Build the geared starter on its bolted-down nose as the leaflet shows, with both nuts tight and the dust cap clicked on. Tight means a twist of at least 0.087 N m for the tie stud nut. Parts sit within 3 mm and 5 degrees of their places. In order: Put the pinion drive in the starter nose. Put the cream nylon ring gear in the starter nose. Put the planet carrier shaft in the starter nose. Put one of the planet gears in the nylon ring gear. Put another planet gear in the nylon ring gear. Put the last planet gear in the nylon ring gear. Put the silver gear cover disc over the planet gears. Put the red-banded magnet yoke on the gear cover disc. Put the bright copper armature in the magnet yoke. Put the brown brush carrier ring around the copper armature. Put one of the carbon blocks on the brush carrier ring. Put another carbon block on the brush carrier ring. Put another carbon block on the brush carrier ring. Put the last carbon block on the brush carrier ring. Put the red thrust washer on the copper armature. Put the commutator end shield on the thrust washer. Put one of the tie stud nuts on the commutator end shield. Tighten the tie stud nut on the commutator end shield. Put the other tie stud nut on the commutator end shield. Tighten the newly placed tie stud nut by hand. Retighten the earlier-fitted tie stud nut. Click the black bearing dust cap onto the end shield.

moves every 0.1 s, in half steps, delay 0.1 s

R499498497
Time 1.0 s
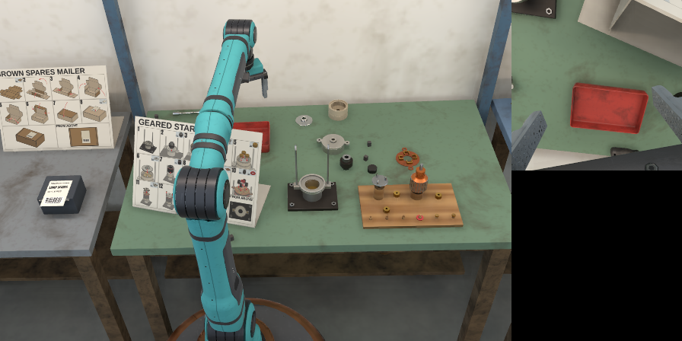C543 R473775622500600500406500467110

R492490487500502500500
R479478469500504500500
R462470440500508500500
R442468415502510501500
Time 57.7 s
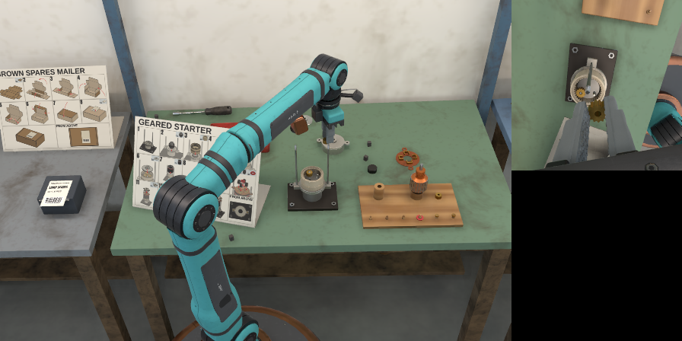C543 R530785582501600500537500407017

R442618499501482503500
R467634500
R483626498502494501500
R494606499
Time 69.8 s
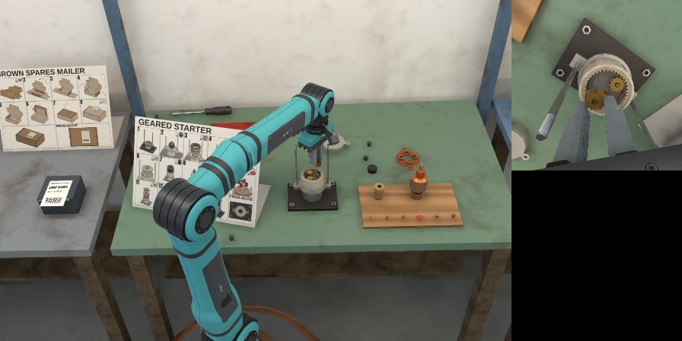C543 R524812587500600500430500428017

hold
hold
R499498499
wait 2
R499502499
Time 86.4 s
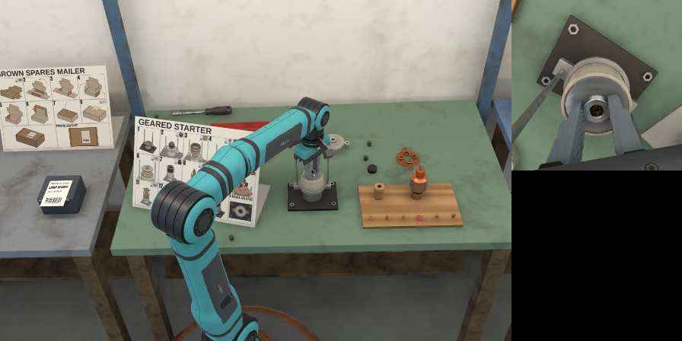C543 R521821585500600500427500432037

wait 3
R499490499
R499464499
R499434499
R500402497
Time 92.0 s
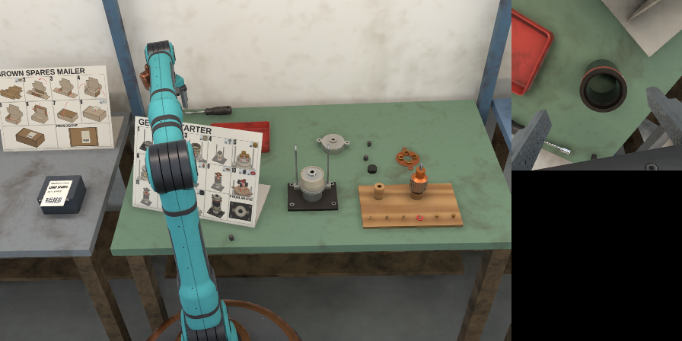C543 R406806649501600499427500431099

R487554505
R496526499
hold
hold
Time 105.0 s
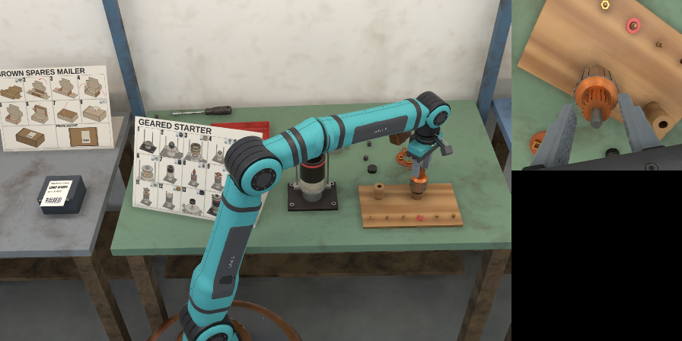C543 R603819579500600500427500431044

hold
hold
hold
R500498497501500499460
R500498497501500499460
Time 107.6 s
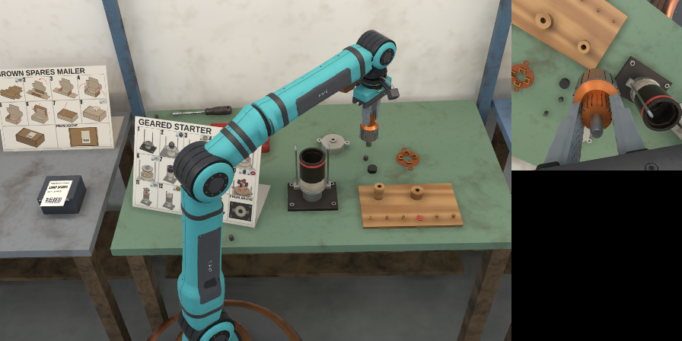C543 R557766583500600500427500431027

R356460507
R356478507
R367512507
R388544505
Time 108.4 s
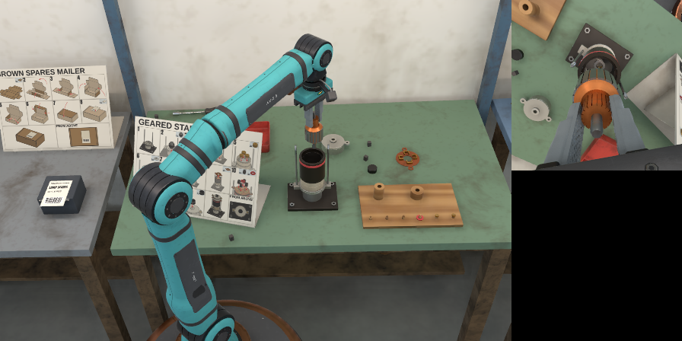C543 R522775585501600500427501431027

R496552496
hold
hold
R499494499
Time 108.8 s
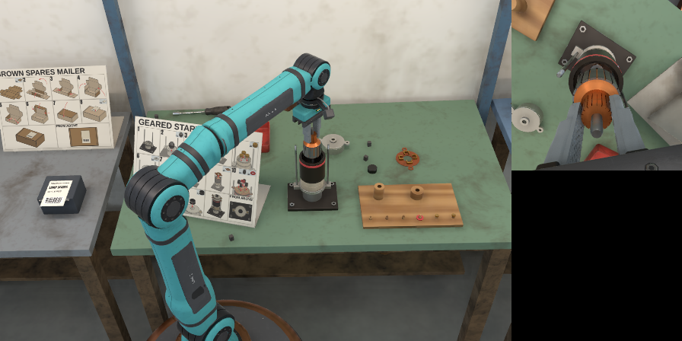C543 R521785585500600500427500431027

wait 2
R500494497
R500498497
R500502497
R499504499
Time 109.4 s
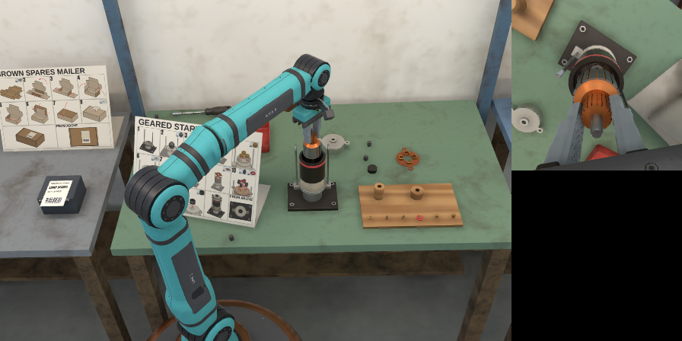C543 R521786585500600500427500431027

R499506499
R497506497
R498508496
R498506496
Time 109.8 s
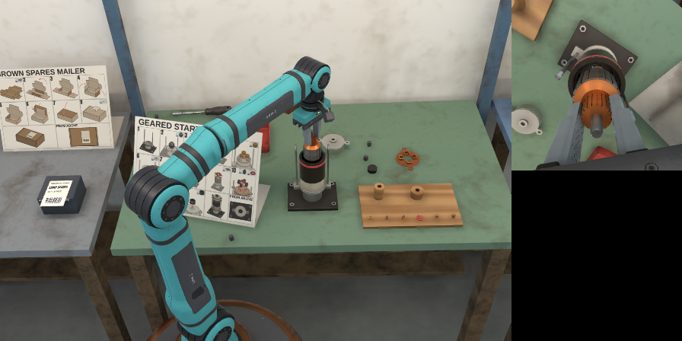C543 R521788586500600500427500431027

R500506497
R500506497
R499508499
R497508497
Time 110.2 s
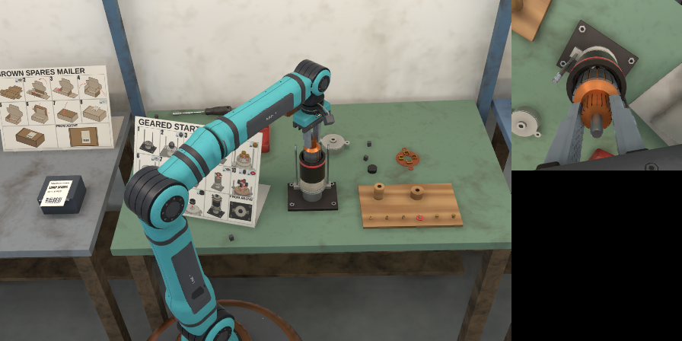C543 R521790586500600500427500431027

R497508497
R498506496
R500506497
R500506497
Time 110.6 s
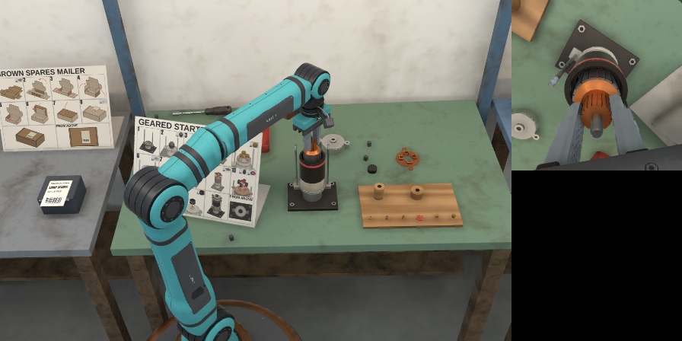C543 R521793585500600500427500431027

R499508499
R499508499
R497508497
R498508496
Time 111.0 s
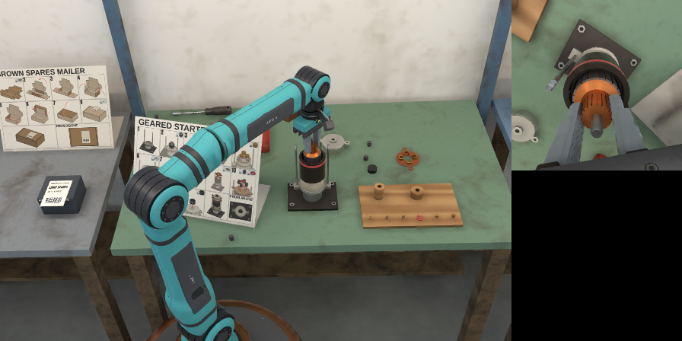C543 R521795586500600500427500431027

R498506496
R500506497
R499506499
R499508499
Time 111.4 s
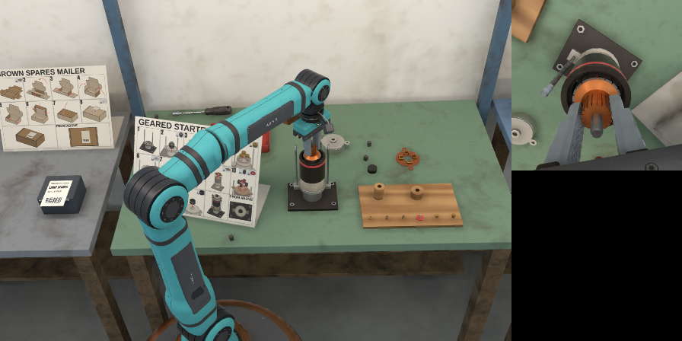C543 R521798585500600500427500431027

R499508499
R498508496
R498506496
hold
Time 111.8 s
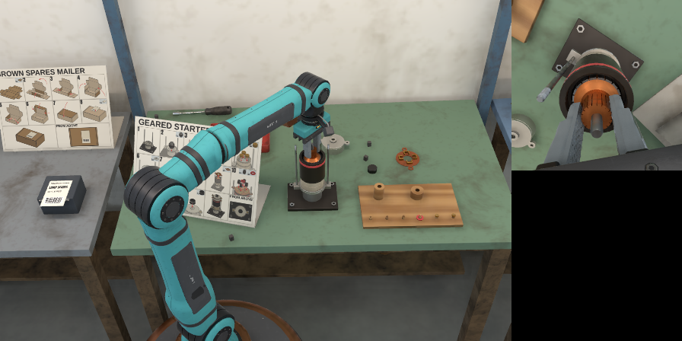C543 R521801586500600500427500431027

hold
hold
R499498499500500500540
R499498499500500500540
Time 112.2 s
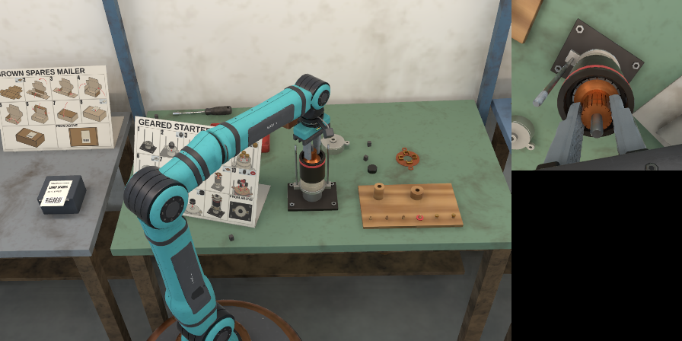C543 R521801585500600500427500431027

R499498499500500500540
R500500497500500500521
hold
hold
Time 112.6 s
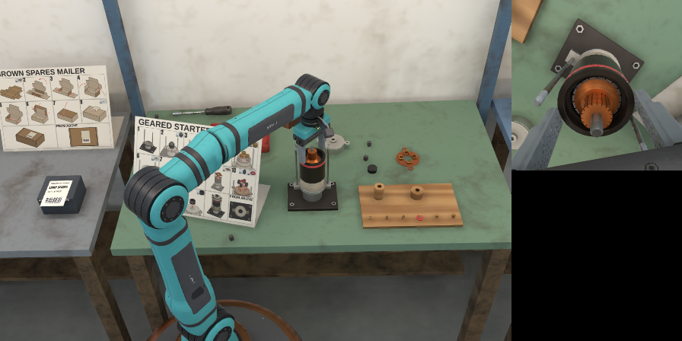C543 R521802585500600500427500431076

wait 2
R499492499
R501466499
R509436503500502500500
R532416513500508500500
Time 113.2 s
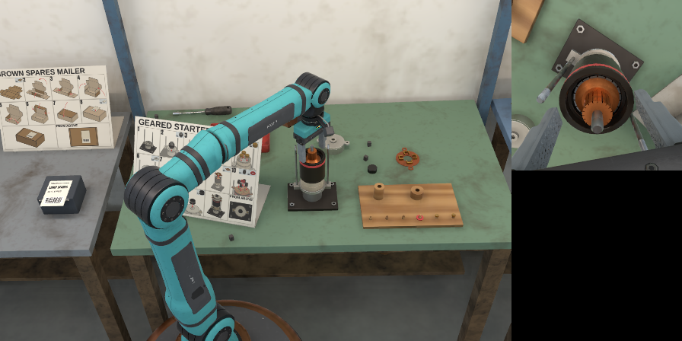C543 R522797586500600500427500432076

R559416528500514500500
R591440543500522500500
R613468554500528500500
R625498559500532500500
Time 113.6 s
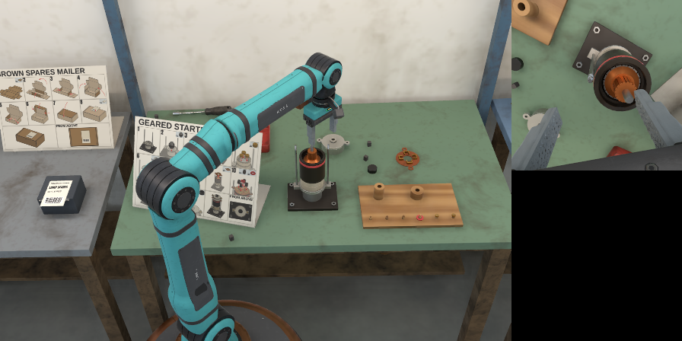C543 R532787591500600500422500438076

R628518559500532500500
R627534558501532498500
R624544558501530498500
R622552557501530498500
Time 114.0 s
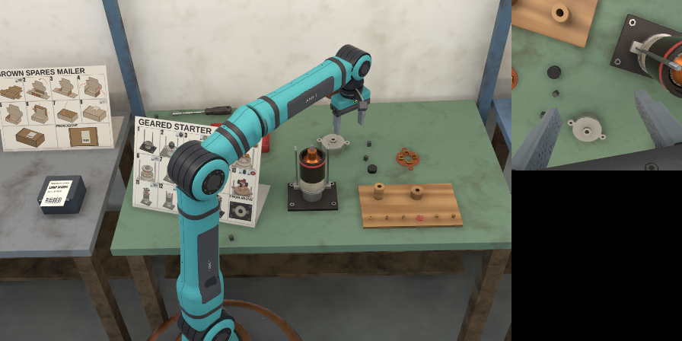C543 R553790601500600500412500453076

R622558556501530498500
R618564555501528498500
R616568555501528498500
R613574552501528498500
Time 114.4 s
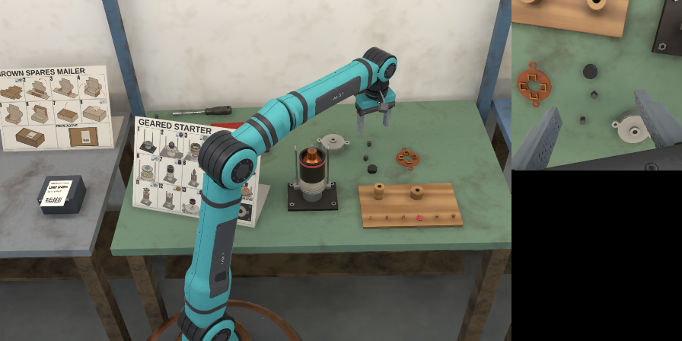C543 R575801612500600500404500471076

R610578550500526500500
R605584548500526500500
R602590547500524498500
R594598543500522498500
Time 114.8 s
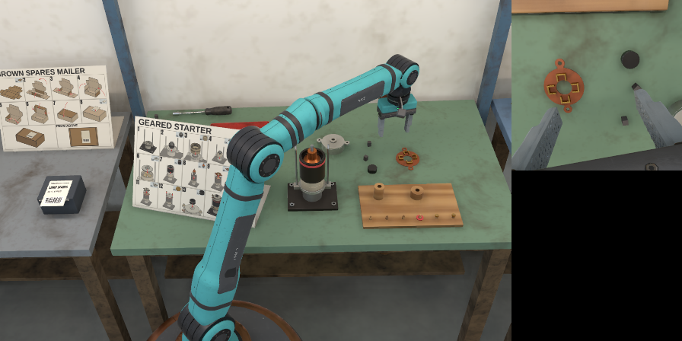C543 R591813620499600500401499484076

R581602538500520498500
R557596527502514498500
R535580515502510498500
R516550505
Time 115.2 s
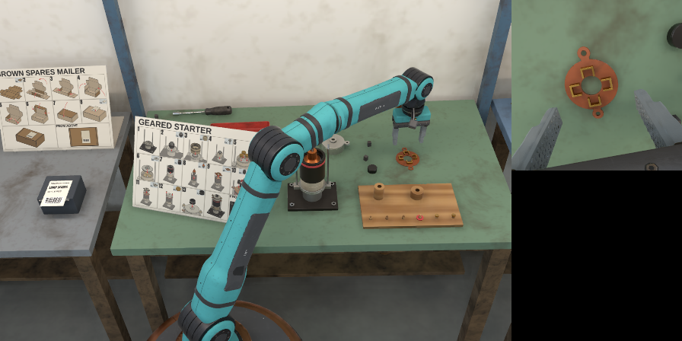C543 R604830626500600500400500495076

hold
R500506500500500500500
hold
hold
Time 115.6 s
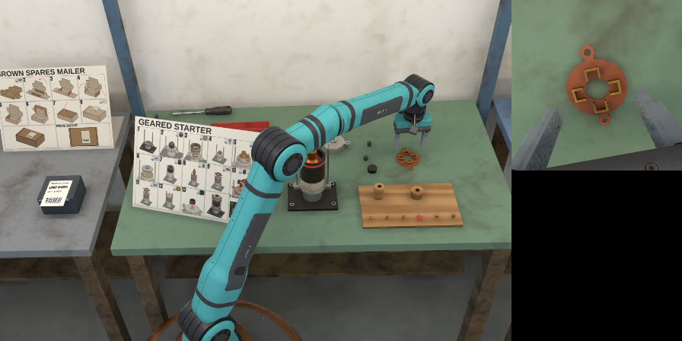C543 R605835626500600500400500496076

hold
R500522498
R500548498
R500564498
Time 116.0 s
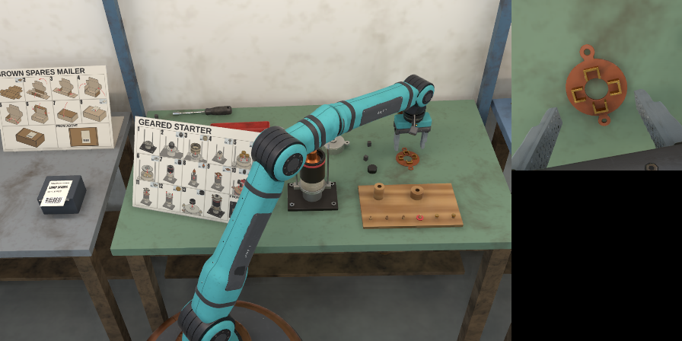C543 R605837626500600500400500496076

R500560498
R498540496
hold
hold
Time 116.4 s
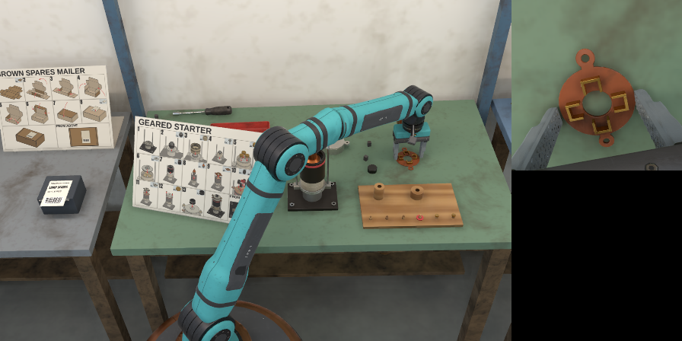C543 R606846626500600500400500496076

hold
hold
R498498498500500500460
R498496498500500500460
R498496498500500500460
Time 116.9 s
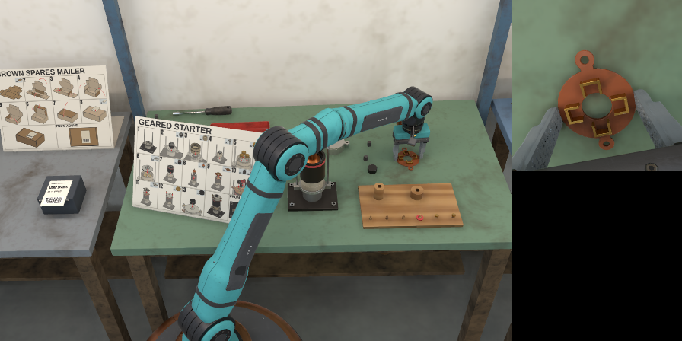C543 R605847626500600500400500496066

R500496500500500500490
R500496498500500500490
R500498498500500500490
R498482498
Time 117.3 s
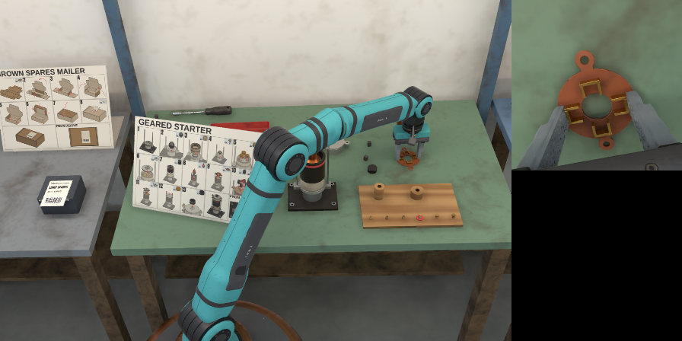C543 R605847626500600500400500496060

R496454498
R484422491502492500500
R465398481502482500500
R443388469500470500500
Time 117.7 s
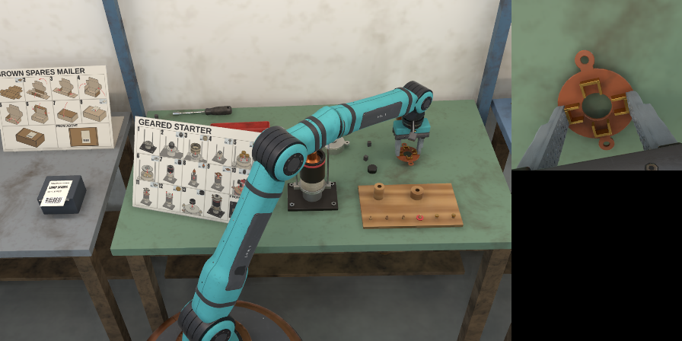C543 R603837626500600500400500492060

R425390462500462500500
R413396457500458500500
R407402452500454500500
R405408452500452500500
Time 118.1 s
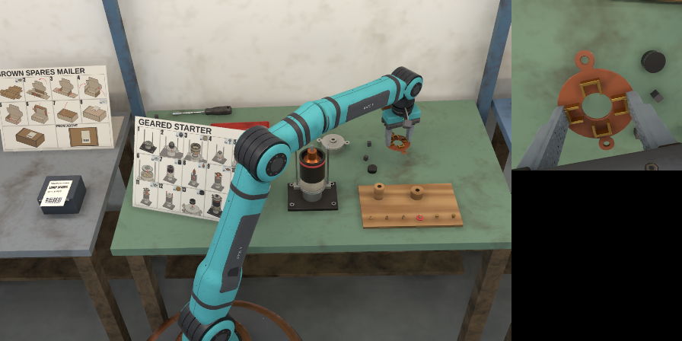C543 R592822620500600500404501473060

R405412450499452502500
R404418450499452502500
R402422450499452502500
R403424451500452500500
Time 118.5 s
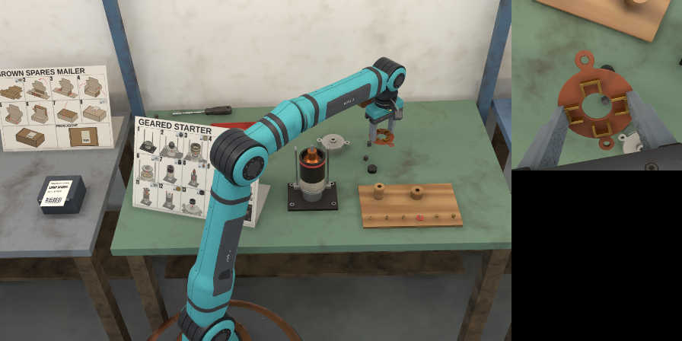C543 R575806611500600500417500444060

R403428451500450500500
R403430452500450500500
R403434450499450501500
R402438450499452501500
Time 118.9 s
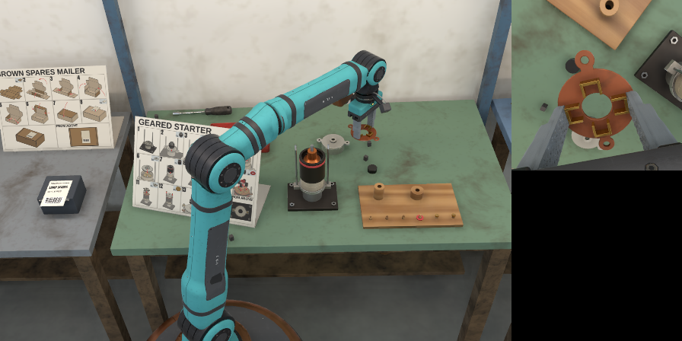C543 R559795604501600501436501423060

R402442451498452501500
R404444451500452500500
R404448451501452502500
R403454451501452502500
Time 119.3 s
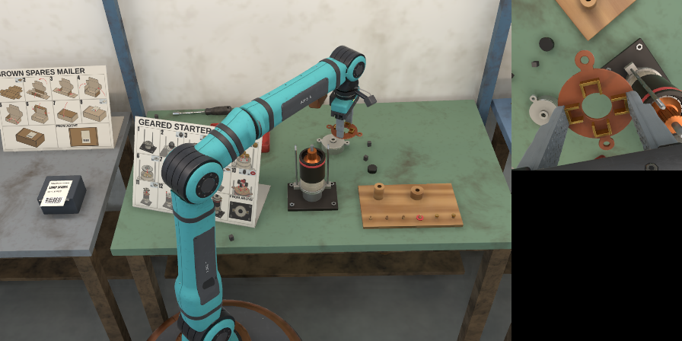C543 R545787597501600500457501410060

R402460451499452503500
R407472452500452500500
R413490455500456500500
R432512465500466500500
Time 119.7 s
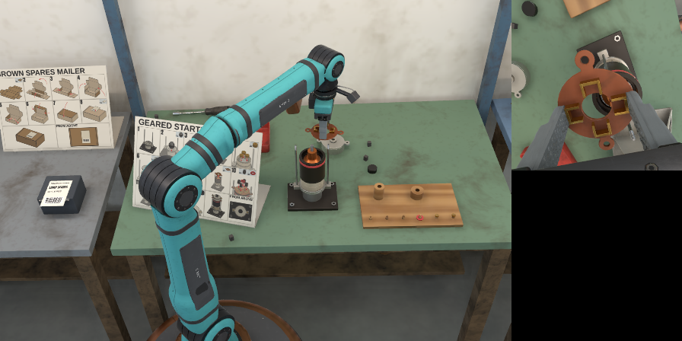C543 R529781589500600501484501401060

R454532476500478500500
R475538486498488502500
hold
R496510496500498500500
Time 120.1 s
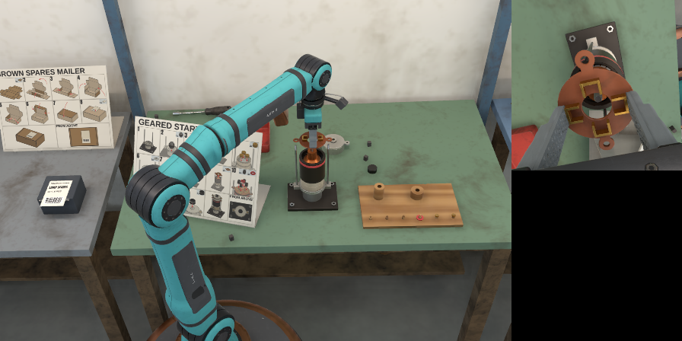C543 R521787586500600500497500400060

hold
hold
hold
R498500496
R498502496
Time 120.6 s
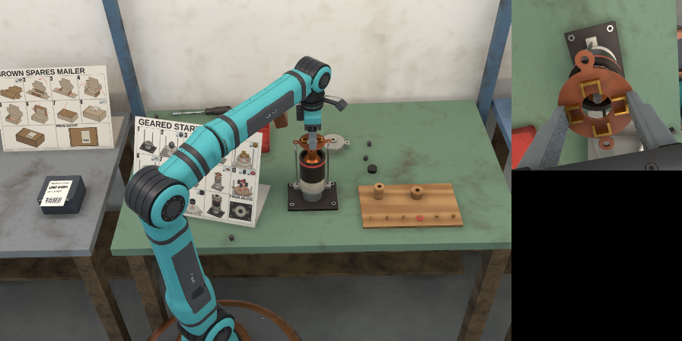C543 R521787586500600500497500400060

R498506496
R498510498
R498512498
R498512498
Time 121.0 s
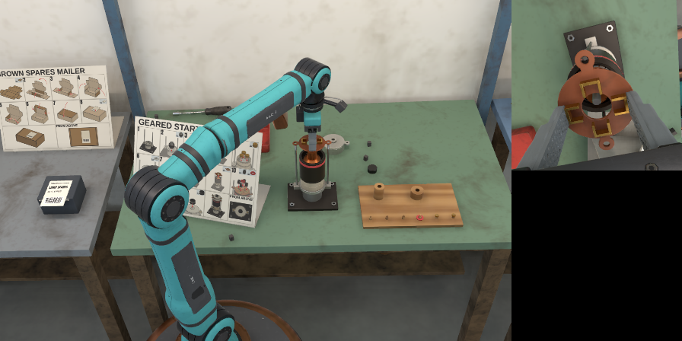C543 R521789585500600500497500400060

R500512498
R500512498
R500512498
R498512496
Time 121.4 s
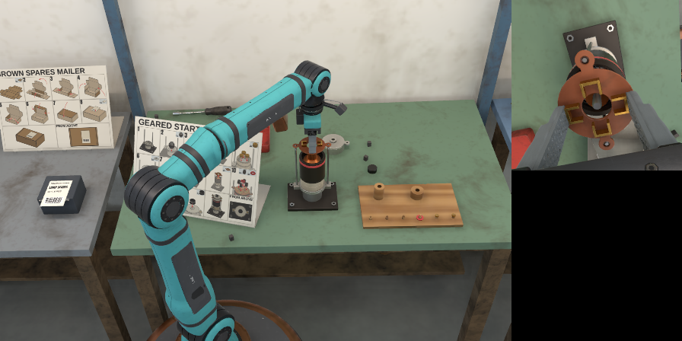C543 R521791586500600500497500400060

R498512496
R498512496
R500512498
R500512498
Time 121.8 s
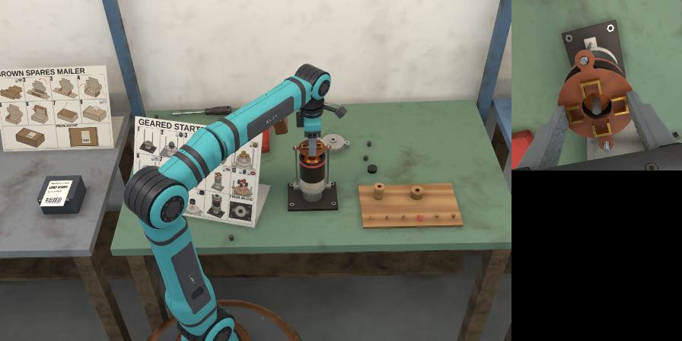C543 R521794585500600500497500400060

R500512498
R498512498
R498512498
R498512498
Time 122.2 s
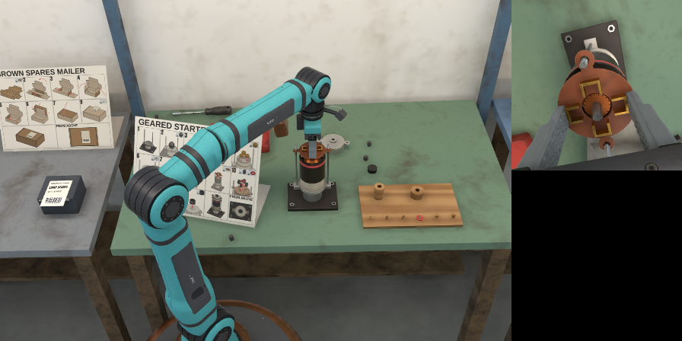C543 R521796586500600500497500400060

R498512496
R498512496
R500512498
R500512498
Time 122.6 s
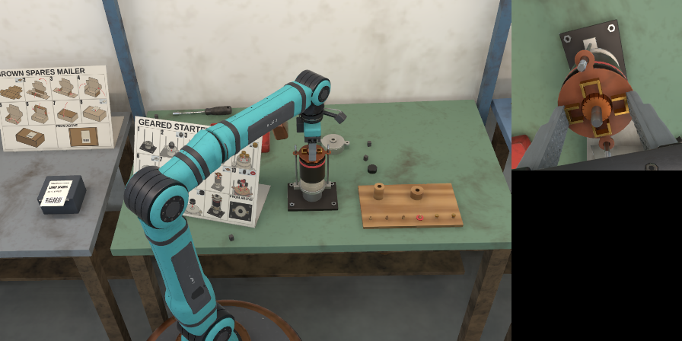C543 R521799585500600500497500400060

R500512498
R498510496
hold
hold
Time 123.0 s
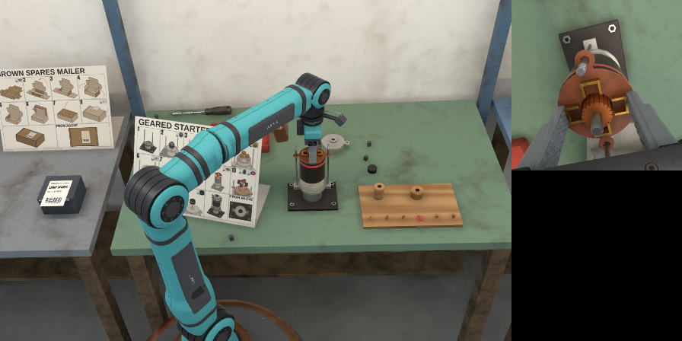C543 R521801585500600500497500400060

hold
R500498498500500500510
hold
hold
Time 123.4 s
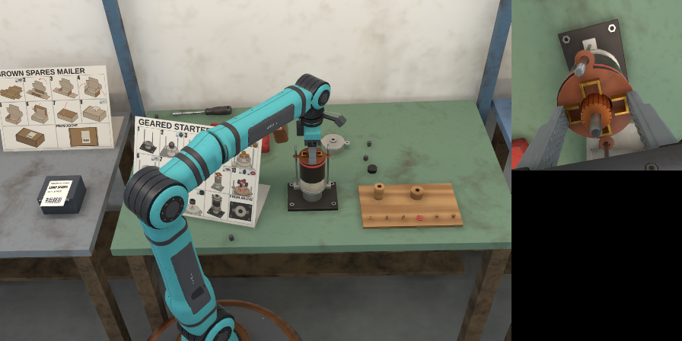C543 R521801585500600500497500400070

hold
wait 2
R498488498
R498462498
R502434502
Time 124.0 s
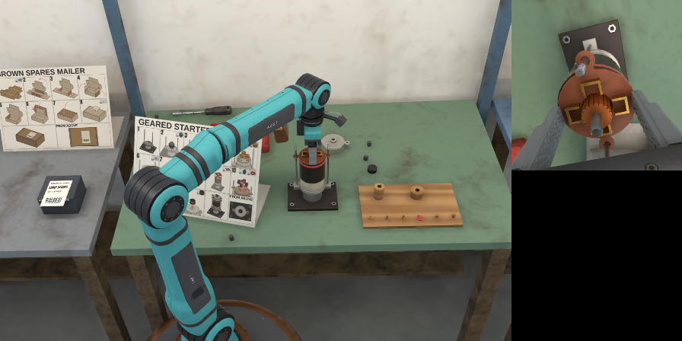C543 R521801585500600500497500400070

R510414512500498500500
R527414527
R547438551500498500500
R568470572500496500500
